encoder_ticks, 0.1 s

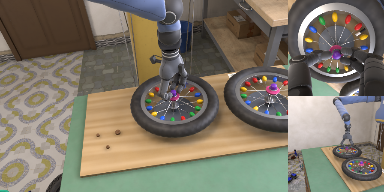R joints 84 31 -114 108 -65 -13 35, 645 -113 118, 0 1 -100, -65 76 0, 22, tips 0 -23 158, 15 22 160, -15 22 161. Torso joints 878. Camera 1359 -313 789, -74 9 -67, 22 97 -11
3006,2398,748,3279,1307,1895,2442,22,0,-23,158,15,22,160,-15,22,161,878

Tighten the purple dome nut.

3025,2386,718,3278,1329,1903,2167,23,0,-22,158,15,22,160,-15,23,160,879
